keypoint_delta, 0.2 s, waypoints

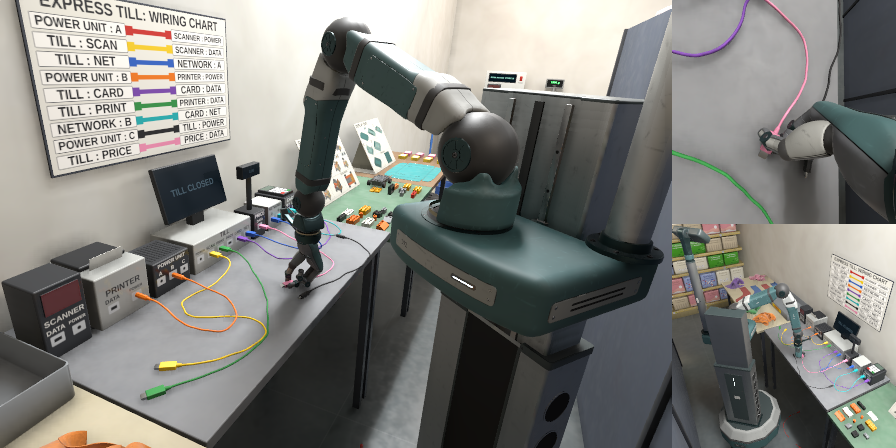R -87 536 934, -54 80 -27, 71 60 37, 0, tips 51 49 115, 21 45 120, 5 37 70. Base. Camera 1343, 2 36 93, 100 -5 0

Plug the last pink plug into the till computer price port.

R499501500501500499501500499t497499501i500502500m500500500 B500500500
